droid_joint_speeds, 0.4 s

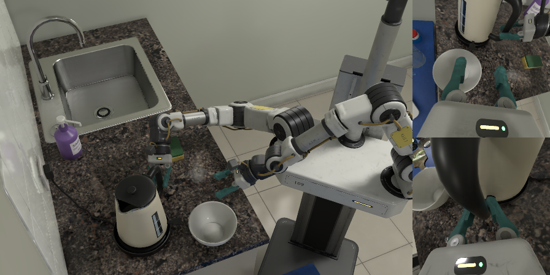R joints 126 122 107 101 105 -77 -54, 324 -528 109, 76 31 -57, 37 -93 0, 19. L joints -66 26 -3 107 -19 -8 -161, 312 -326 189, 35 -74 -58, -90 -43 0, 52. Torso joints 722. Camera 1062 -45 1276, -62 -27 -74, -39 92 0

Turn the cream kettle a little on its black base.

[0.00, 0.00, 0.00, 0.00, -0.01, 0.01, 0.00, 0.28, 0.01, 0.00, 0.00, 0.00, 0.00, 0.00, 0.00, 0.28, 0.000]
